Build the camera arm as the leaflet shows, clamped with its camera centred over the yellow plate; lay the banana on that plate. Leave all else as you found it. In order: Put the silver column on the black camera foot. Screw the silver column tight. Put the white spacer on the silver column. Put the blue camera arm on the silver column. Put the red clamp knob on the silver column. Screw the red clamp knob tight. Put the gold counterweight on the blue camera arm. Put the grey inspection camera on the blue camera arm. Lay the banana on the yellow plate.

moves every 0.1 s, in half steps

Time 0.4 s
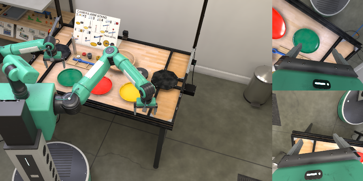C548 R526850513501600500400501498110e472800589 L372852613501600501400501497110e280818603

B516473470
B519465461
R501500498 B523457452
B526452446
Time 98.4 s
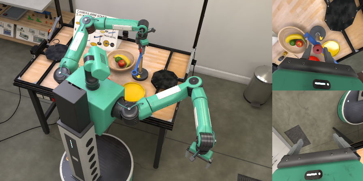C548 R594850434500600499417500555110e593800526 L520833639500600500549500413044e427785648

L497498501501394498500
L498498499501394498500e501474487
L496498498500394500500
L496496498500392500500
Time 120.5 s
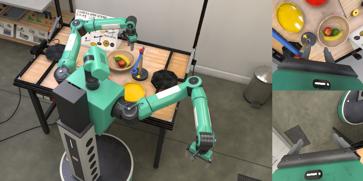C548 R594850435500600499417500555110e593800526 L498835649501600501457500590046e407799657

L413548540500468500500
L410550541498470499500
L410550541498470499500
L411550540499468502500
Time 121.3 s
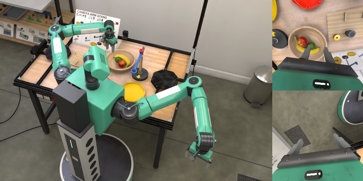C548 R594850434500600499417500555110e593800526 L462856667501600500422501562046e367812655

L413550540500468500500
L413550539502470501500
L424550534500472500500
L438552527500476500500
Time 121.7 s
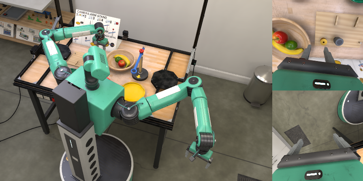C548 R594850435500600499417500555110e593800526 L442869677501600500408501539046e352818649

L460554517500486500500
L482550507
L493536501
L498520499
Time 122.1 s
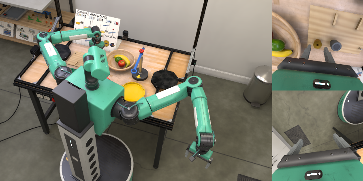C548 R594850435500600499417500555110e593800526 L436879680501600500406501533046e348822647

L499508497
hold
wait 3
L500498500
L503498499
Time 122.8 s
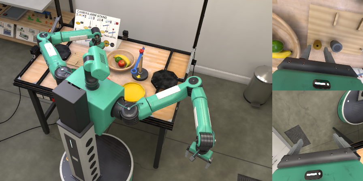C548 R594850435500600499417500555110e593800526 L436881680501600500406501533046e348822647

hold
hold
hold
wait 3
L498516499502500501500
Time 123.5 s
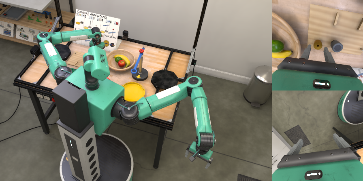C548 R594850435500600499417500555110e593800526 L437881680501600500406501533046e348822648

L498534499
L498540499
L498534499
L498524499
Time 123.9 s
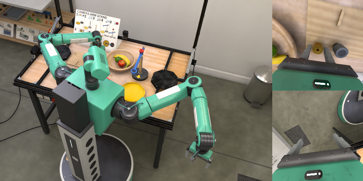C548 R594850435500600499417500555110e593800526 L436890680501600501406500534046e349825648

L498514499
hold
hold
L498498499500500500460
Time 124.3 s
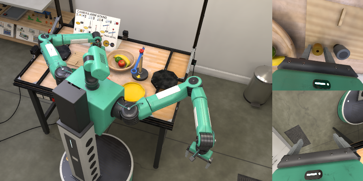C548 R594850435500600499417500555110e593800526 L436891680501600501406500534046e349825648

L498498499500500500460e505490504
L499500497500500500462e504492502
hold
hold
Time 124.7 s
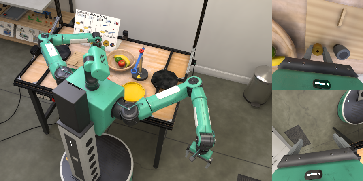C548 R594850435500600499417500555110e593801526 L436891680501600501406500534036e349824648

hold
hold
L498472499
L501442498
L518420495
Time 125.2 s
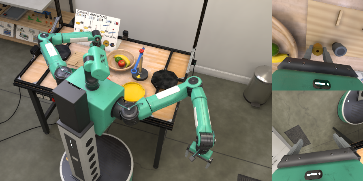C548 R594850435500600499417500555110e593801526 L436885680501600501406500534035e349823648

L538410488500498500500
L558418482
L573430477
L580434476500498500500
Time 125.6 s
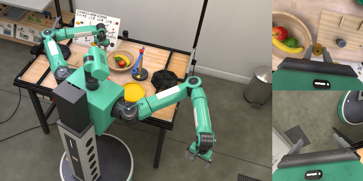C548 R594850435500600499417500555110e593801526 L449868676501600501406500533035e358817652

L580436476e574470526
L581436474e575466522
L581436474500498500500e582464518
L580436476
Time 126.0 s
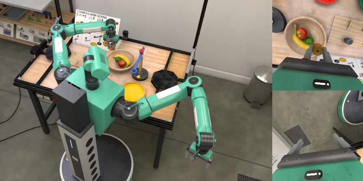C548 R594850435500600499417500555110e593800526 L467854671500600500405500531035e375810657

L580436476
L578436475501498498500
L579436473
L579436473
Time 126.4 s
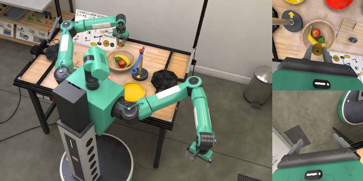C548 R594850435500600499417500555110e593800526 L485840665500600500405500530035e393803658

L578436475500498500500
L578436477
L578436475501498498500e588460479
L578436475e585444470
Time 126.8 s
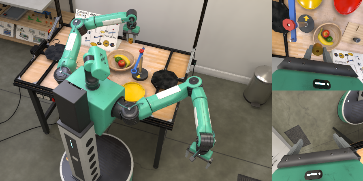C548 R594850435500600499417500555110e593800526 L503827660500600500404500529035e413795655

L578436475501498498500e582440462
L576442476e583454460
L569456478e580474463
L547492483e553496477
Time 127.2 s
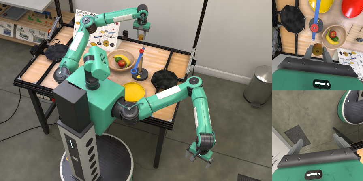C548 R594850434500600499417500555110e593800526 L521815654500600500404500528035e430784646

L524522491
L505528498
L498518499
L496508498
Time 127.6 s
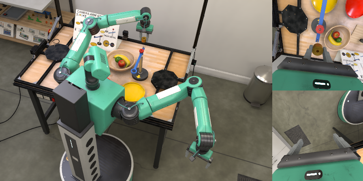C548 R594850435500600499417500555110e593800526 L524820653501600500404501528035e433786646

L498500499500498500500
hold
hold
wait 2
L494496499
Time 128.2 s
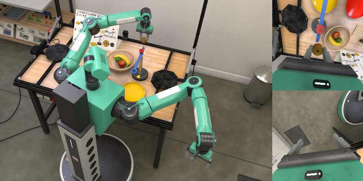C548 R594850434500600499417500555110e593800526 L524820653501600500404501527035e433787646

hold
hold
L496498498
hold
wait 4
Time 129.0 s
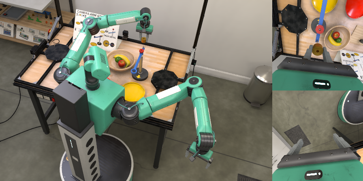C548 R594850434500600499417500555110e593800526 L524820653501600500404501527035e433787646

L497516492
L497534486
L498536490
L498530495
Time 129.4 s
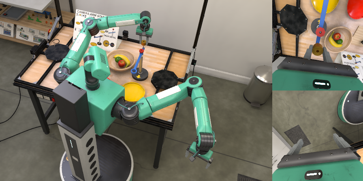C548 R594850435500600499417500555110e593800526 L524826652501600500404501527035e432789648

L497524497
L496514498
hold
L496500498
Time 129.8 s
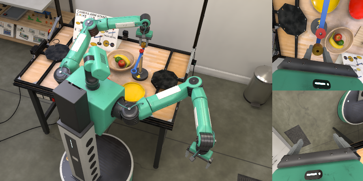C548 R594850435500600499417500555110e593800526 L524830651501600500404501527035e431791649

hold
hold
L497508501
L497520501
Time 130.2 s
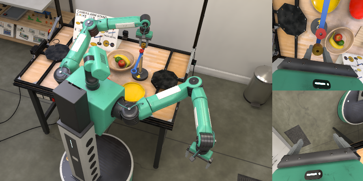C548 R594850434500600499417500555110e593800526 L524832652501600500404501527035e431792649

L496520498
L496512498
L496506498
hold
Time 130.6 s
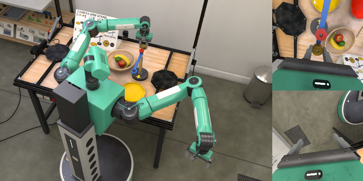C548 R594850434500600499417500555110e593800526 L524835652501600500404501527035e431794650

hold
L496500498498500499511
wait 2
L498498499
hold
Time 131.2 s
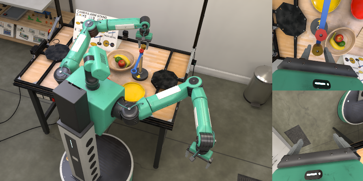C548 R594850434500600499417500555110e593800526 L524835651501600500404501527046e431794650

hold
hold
L496470500
L490446502
L462450507
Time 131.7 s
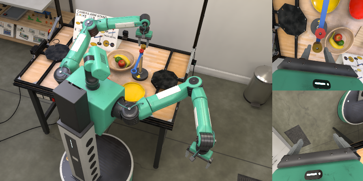C548 R594850435500600499417500555110e593800526 L523829652501600500404501527046e431791649

L428472519
L407500527500500500500e420500524
L400522529
L399532526
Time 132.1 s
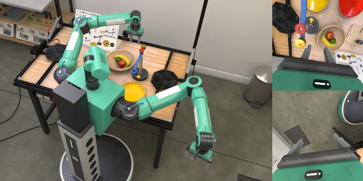C548 R594850435500600499417500555110e593800526 L505829657501600500404501527046e413791654

L399534526
L401532527
L398534528
L401534527e409522499
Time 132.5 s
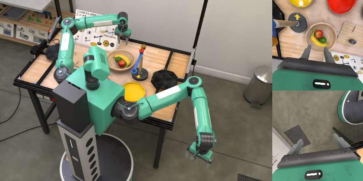C548 R594850434500600499417500555110e593800526 L484837663501600500404501527046e391798657

L399534526
L398532528
L400532529
L401532527
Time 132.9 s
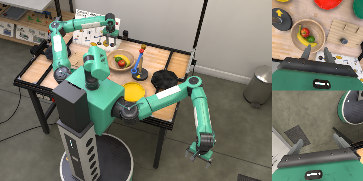C548 R594850434500600499417500555110e593800526 L462844670501600500404501527046e370804655

L399534526
L401532527e421524472
L401534527e423518466
L401532527
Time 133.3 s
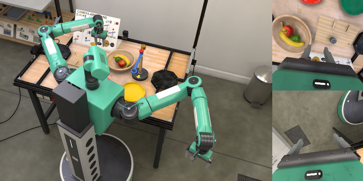C548 R594850435500600499417500555110e593800526 L440852676501600500404501527046e351809648

L405532524
L413538523
L430542520
L456546511
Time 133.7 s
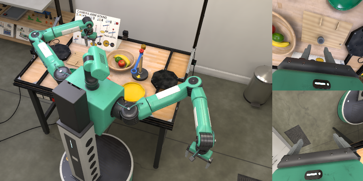C548 R594850435500600499417500555110e593800526 L421861681501600500404501527046e338815640

L477550503
L491552500
L498550499
L501534498
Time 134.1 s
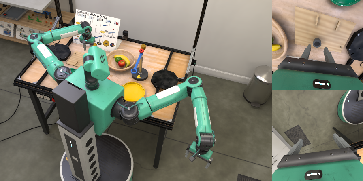C548 R594850435500600499417500555110e593800526 L418873682501600500404501527046e335818639

L499520497
L499508497
hold
hold
hold
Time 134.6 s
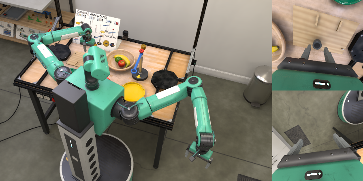C548 R594850435500600499417500555110e593800526 L418875682501600500404501527046e335819639

hold
L503498499
hold
L501500498
hold
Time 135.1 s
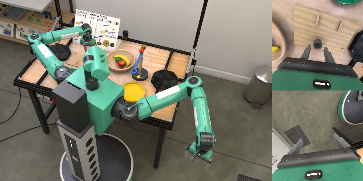C548 R594850435500600499417500555110e593800526 L419875682501600500404501527046e336819639

hold
hold
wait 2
L498516499
L498536499502498501500e502500501
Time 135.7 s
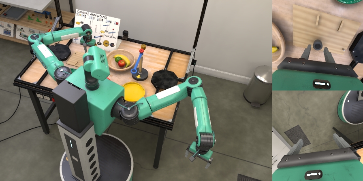C548 R594850435500600499417500555110e593800526 L419878682501600500404501527046e336820639

L499542497
L501536498
L499528497
L498516499
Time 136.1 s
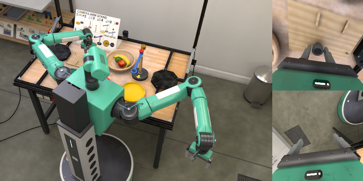C548 R594850435500600499417500555110e593801526 L419886682500600501404500526046e336820639

L498506499
hold
hold
L498498499500500500460
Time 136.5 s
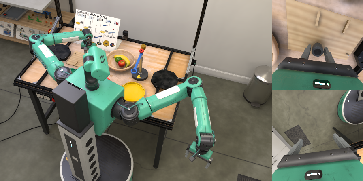C548 R594850435500600499417500555110e593801526 L419887682501600501404500526045e336821639

L498498499500500500460
L499498497500500500463
hold
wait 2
L500470500
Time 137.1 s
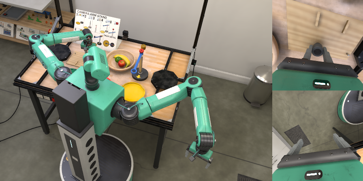C548 R594850435500600499417500555110e593801526 L419887682500600501404500526036e336821639

L502442496
L516424483
L533418469
L551428453
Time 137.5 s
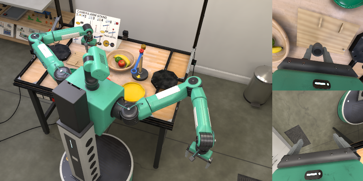C548 R594850435500600499417500555110e593801526 L423871679501600501404500526036e337818640

L561444439
L567450436e543474527
L567452436e551468529
L568452434
